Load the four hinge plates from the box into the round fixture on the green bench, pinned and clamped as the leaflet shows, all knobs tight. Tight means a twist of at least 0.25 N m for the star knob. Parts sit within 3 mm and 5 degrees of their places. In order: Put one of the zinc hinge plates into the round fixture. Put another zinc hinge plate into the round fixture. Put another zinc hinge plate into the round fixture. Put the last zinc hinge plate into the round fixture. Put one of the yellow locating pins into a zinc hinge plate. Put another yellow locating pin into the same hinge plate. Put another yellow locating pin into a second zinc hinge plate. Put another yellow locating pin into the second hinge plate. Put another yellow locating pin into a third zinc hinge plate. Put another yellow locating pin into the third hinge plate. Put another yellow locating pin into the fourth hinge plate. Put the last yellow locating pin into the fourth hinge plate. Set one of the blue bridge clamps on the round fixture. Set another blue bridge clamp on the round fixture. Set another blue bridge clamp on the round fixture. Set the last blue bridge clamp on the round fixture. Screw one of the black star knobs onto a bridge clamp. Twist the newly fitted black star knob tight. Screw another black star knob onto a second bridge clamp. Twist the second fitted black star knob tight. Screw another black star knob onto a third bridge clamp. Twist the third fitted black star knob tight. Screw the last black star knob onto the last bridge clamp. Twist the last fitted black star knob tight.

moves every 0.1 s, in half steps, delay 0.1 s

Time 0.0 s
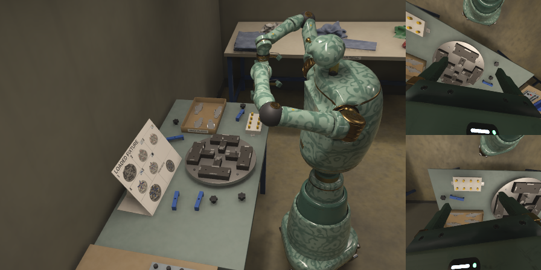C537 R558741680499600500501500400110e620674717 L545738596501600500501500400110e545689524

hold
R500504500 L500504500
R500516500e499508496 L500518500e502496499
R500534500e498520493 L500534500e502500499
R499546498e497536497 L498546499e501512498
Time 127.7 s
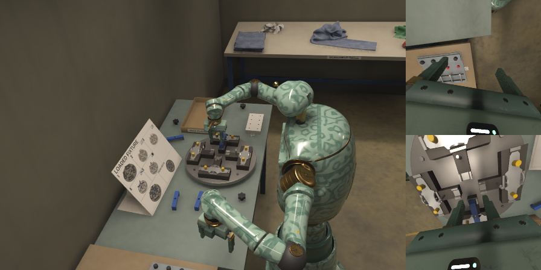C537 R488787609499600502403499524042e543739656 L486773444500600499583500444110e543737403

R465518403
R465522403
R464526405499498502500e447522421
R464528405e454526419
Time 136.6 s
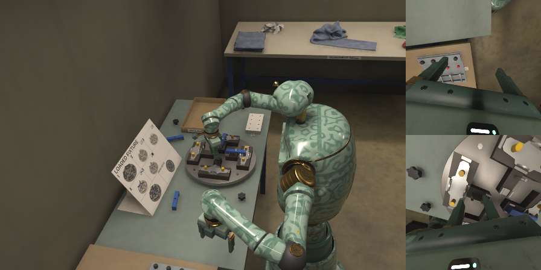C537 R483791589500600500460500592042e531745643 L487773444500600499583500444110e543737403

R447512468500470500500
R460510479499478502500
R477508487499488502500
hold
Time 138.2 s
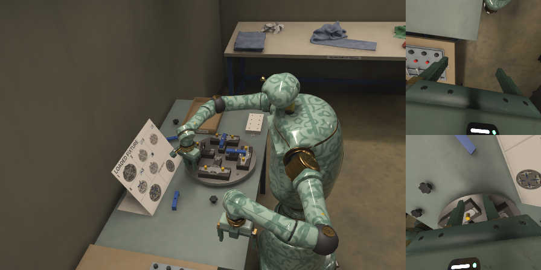C537 R454795571500600500420500560042e491744633 L507773443500600500595500469110e573737420

B519462563
B516467554
B512474542
B508482529
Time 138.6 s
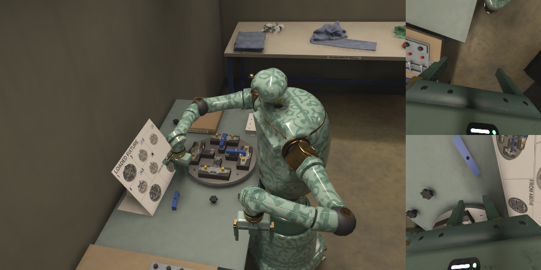C537 R445795562500600500410500544042e469744630 L521773446500600500599500487110e591737435

B504492513
hold
hold
hold
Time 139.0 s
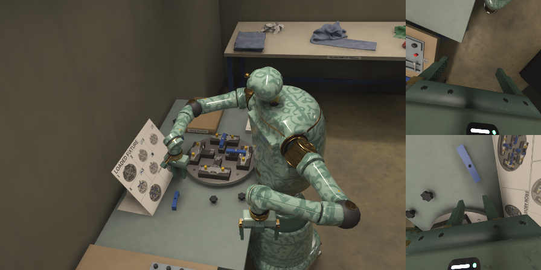C537 R443795558500600500408500539042e463744628 L525773447500600500600500493110e595737440

hold
R496506493500496500500
R491516481500490500500
R484528467500482500500
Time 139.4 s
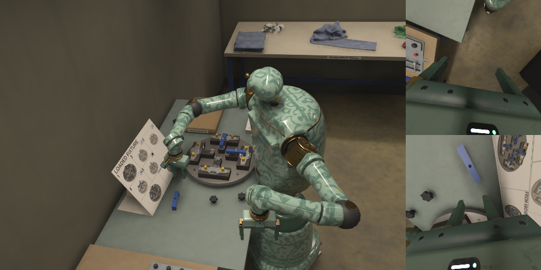C537 R442795558500600500407500538042e464744627 L525773447500600500600500493110e595737440

R476536458500474500500
R474540453499470502500
R475540456498472501500
R482534468498480501500
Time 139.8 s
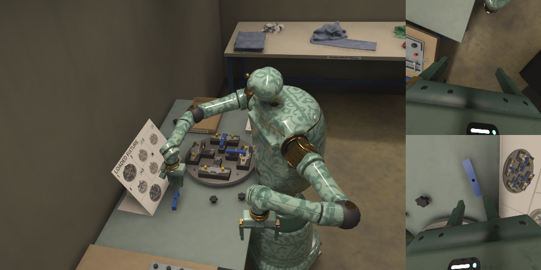C537 R438802549500600501402500521042e465746616 L525773447500600500600500493110e595737440

R489526480499486502500
R494512490
hold
hold
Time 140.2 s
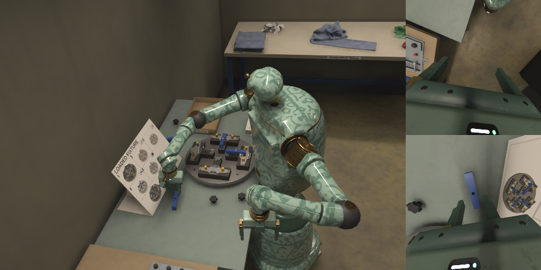C537 R435808544500600500401500510042e468748609 L525773447500600500600500493110e595737440

R502500501
R502502501
R502516499
R501530496
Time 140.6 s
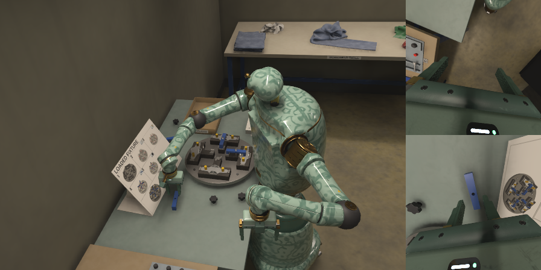C537 R435809544500600500401500510042e468749609 L525773447500600500600500493110e595737440

R501542496
R500544500
R501540502
R502530501
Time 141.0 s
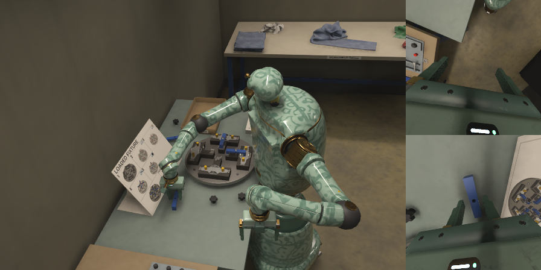C537 R435818544500600500401500511042e469753607 L525773447500600500600500493110e595737440

R502516501
R500504500
hold
R500498500498500499460
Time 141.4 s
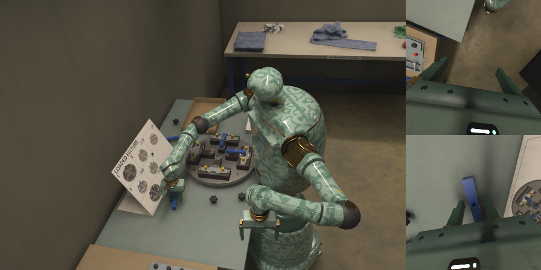C537 R435821543500600500401500511042e470755606 L525773447500600500600500493110e595737440

R502498501498500499460
R502500501500500500470
hold
R500496500
R501478502
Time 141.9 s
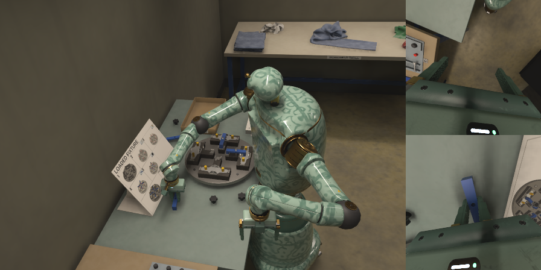C537 R435821543500600499401500511020e470755606 L525773447500600500600500493110e595737440

R507452506500502500500
R523428521500504500500
R542416537501504498500e475466566
R558420552501506498500
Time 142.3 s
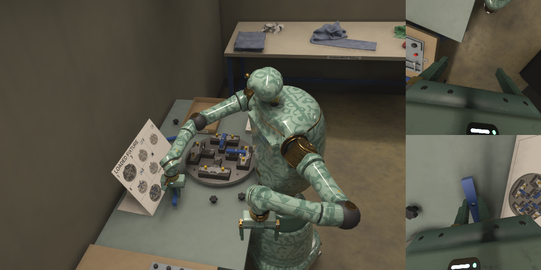C537 R437812545500600499401500512020e467751611 L525773447500600500600500493110e595737440

R568434561501506498500
R577448567501506498500
R582458571501506498500
R583466573501506496500
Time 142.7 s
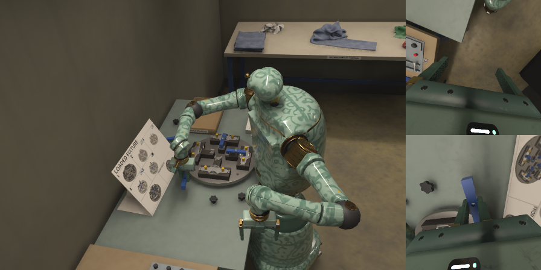C537 R451798558499600499401499516020e464746630 L525773447500600500600500493110e595737440

R585472574501506496500
R587480574501506498500
R587486574502506499500e513512564
R585494574502506499500e516516561
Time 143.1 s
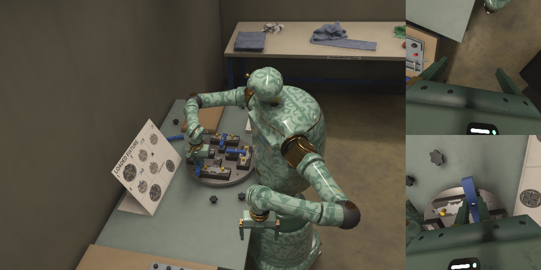C537 R469793573499600499402500520020e465744646 L525773447500600500600500493110e595737440

R580504570
R560512552501504498500
R537516531
R517512513
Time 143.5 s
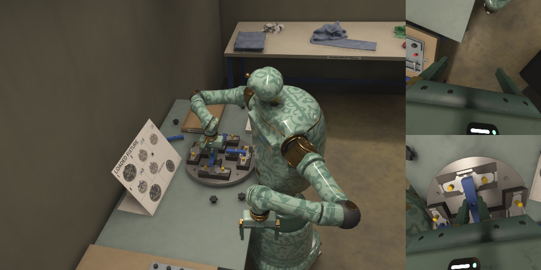C537 R484793587499600499403499524020e469748658 L525773447500600500600500493110e595737440

hold
R502498501
hold
hold
R501506502
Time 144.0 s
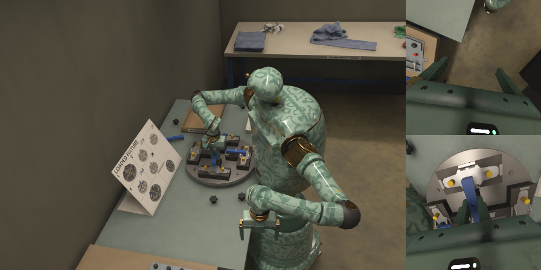C537 R487795589500600500403500524020e469749659 L525773447500600500600500493110e595737440

R501514504
R501518504
R501520502
R502524501
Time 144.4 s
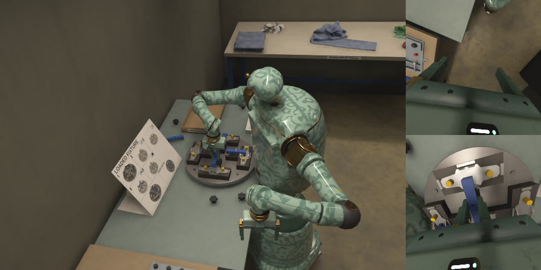C537 R487798590500600500403500524020e470750660 L525773447500600500600500493110e595737440

R500526500
R500516500
hold
hold
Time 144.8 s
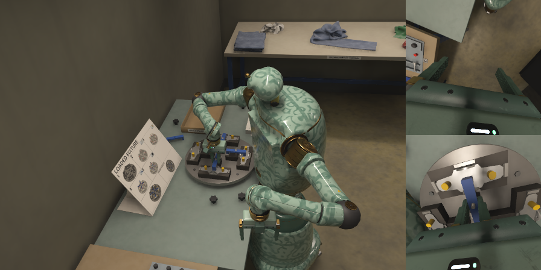C537 R487803589500600500403500524020e471753660 L525773447500600500600500493110e595737440

R502500501500500500516
hold
hold
hold
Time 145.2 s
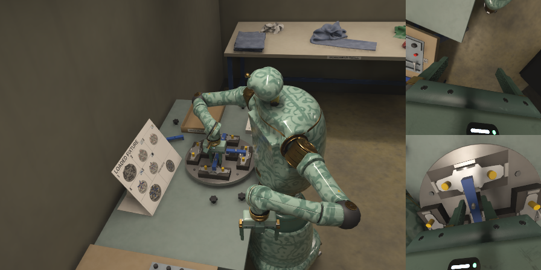C537 R487803589500600500403500524036e471753660 L525773447500600500600500493110e595737440

R500486500
R500462500
R487450517499506502500
R464454546500518500500
